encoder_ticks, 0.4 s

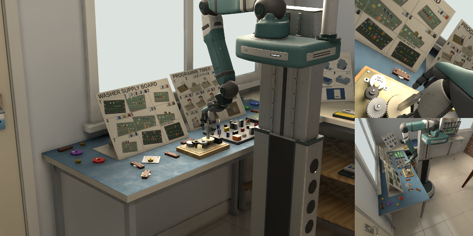R joints 98 86 121 -65 8, 36 -329 871, 8 -2 -100, -24 -97 0, 41, tips 15 8 125, 15 85 125, 6 44 74. Torso joints 942. Base. Camera 1612 1185 1625, -65 -70 -31, -73 68 -1
3158,3031,3422,1313,2136,41,15,8,125,15,85,125,6,44,74,942,0,0,2048

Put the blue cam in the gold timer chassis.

3158,2942,3508,1316,2136,41,15,9,125,15,85,125,6,44,74,942,0,0,2048
